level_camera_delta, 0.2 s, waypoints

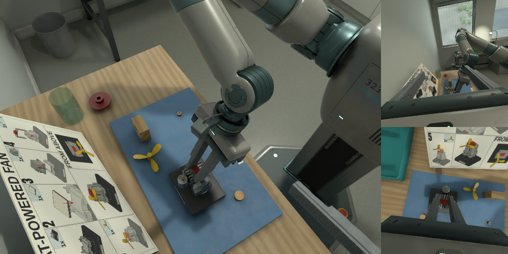R 15 600 248, -32 93 -19, -50 0 86, 27. L 81 329 66, -58 13 81, 81 -1 58, 128. Camera 724, 0 85 52, 100 0 0

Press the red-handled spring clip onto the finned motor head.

R500500500500500500490 L500500500500500500500
